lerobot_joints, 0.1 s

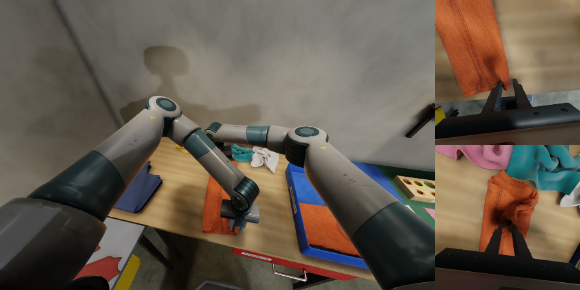R joints 83 -3 -103 66 -95 84 66, 636 70 56, -1 -16 -99, 9 -98 16, 26. L joints 91 5 -120 122 -106 64 -59, 379 -23 36, 0 0 -100, 0 -100 0, 30. Torso joints 742. Base. Camera 140 14 676, 75 12 -65, 16 -99 0
{"right_j1.pos": 82.9, "right_j2.pos": -2.9, "right_j3.pos": -102.8, "right_j4.pos": 66.4, "right_j5.pos": -94.5, "right_j6.pos": 84.3, "right_j7.pos": 65.8, "right_grip.pos": 21, "left_j1.pos": 91.3, "left_j2.pos": 5.1, "left_j3.pos": -120.1, "left_j4.pos": 122.2, "left_j5.pos": -105.9, "left_j6.pos": 64.4, "left_j7.pos": -59.5, "left_grip.pos": 24, "t1.pos": 742.4, "forward.pos": 0.0, "left.pos": 0.0, "turn_left.pos": 0.0}

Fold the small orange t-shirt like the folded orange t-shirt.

{"right_j1.pos": 83.7, "right_j2.pos": -3.8, "right_j3.pos": -102.6, "right_j4.pos": 66.0, "right_j5.pos": -94.3, "right_j6.pos": 85.3, "right_j7.pos": 66.2, "right_grip.pos": 21, "left_j1.pos": 92.6, "left_j2.pos": 5.4, "left_j3.pos": -119.1, "left_j4.pos": 123.1, "left_j5.pos": -104.4, "left_j6.pos": 64.8, "left_j7.pos": -59.5, "left_grip.pos": 24, "t1.pos": 742.5, "forward.pos": 0.0, "left.pos": 0.1, "turn_left.pos": 0.0}
